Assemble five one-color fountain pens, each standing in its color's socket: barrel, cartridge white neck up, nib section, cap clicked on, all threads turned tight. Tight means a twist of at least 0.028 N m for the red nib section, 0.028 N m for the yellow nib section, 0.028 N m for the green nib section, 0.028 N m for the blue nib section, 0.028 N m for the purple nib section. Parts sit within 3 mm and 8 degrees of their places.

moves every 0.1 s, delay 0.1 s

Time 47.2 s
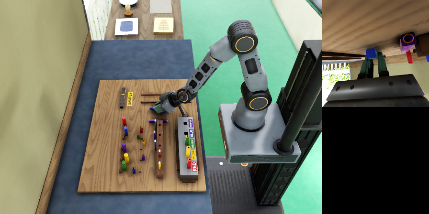C547 R491766494432570523469501405015e570659482

hold
hold
hold
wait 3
R500490500
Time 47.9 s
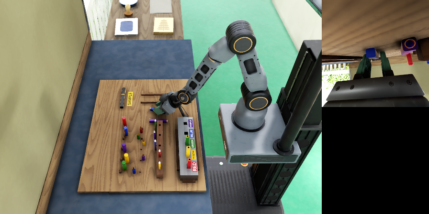C547 R491766494432570522469501405027e570659482

R500480500500502500500
R500480501500508500500
R500486503500515500500
R499492504500524500500
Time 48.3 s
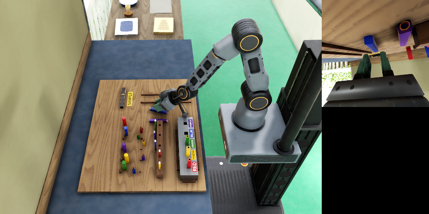C547 R491759494434570528461501408027e576657481

R500495505500530500500
R501498504500533500500
R502498504500535500500
R502498504500536500500
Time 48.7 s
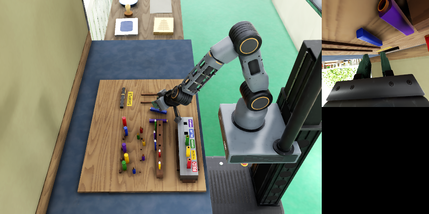C547 R491757496453570554425500434027e569659477

R502499503500535500500
R502499503500535500500
R502499503500535500500
R502499502500535500500
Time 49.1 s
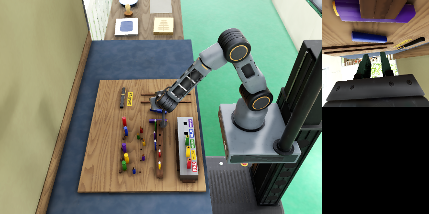C547 R492756497487570570402500481027e559665474

R502499501500534500500
R502499501501534499500
R501499500501535499500
R501500500500535500500
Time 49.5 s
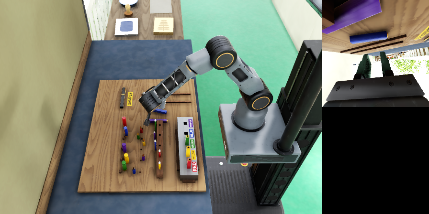C547 R493756497524569568406501533027e548673474

R501500499500534500500
R500499499500534500500
R499500498500534500500
R500500498500534499500
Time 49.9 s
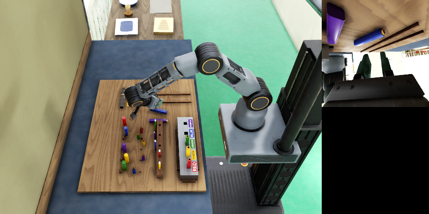C547 R493756497555569546435500576027e539681479

R500500497500535499500
R498501497500535500500
R498501497500534500500
R497501497500534499500
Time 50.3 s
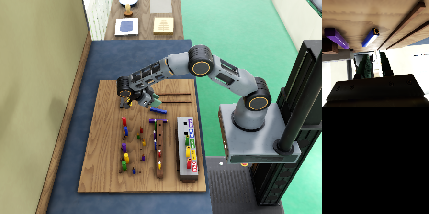C547 R492756495571569512483501598027e534688486

R497502497500534499500
R497505497500527500500
R497507498500518500500
R498505499500509500500
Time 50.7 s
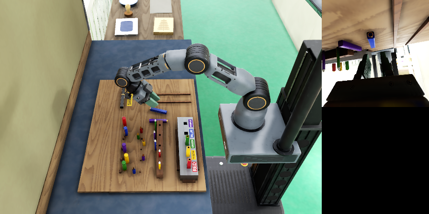C547 R491758494570568480526501596027e533691492

R499502500500503500500
hold
hold
hold
